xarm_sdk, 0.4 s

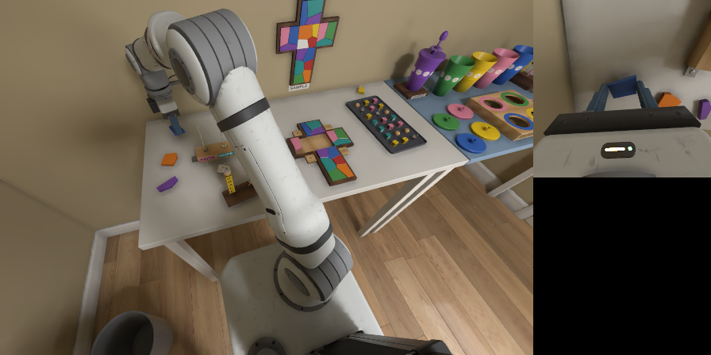R 616 254 42, 0 1 -100, -97 -22 0, 51. Camera -8 129 527, 54 -18 -82, -31 -95 0
arm.set_servo_cartesian([615.8, 254.4, 41.7, -179.8, 0.3, -77.1])
arm.set_gripper_position(395)

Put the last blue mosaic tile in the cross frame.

arm.set_servo_cartesian([602.1, 142.2, 52.8, -179.9, 0.2, -84.2])
arm.set_gripper_position(349)
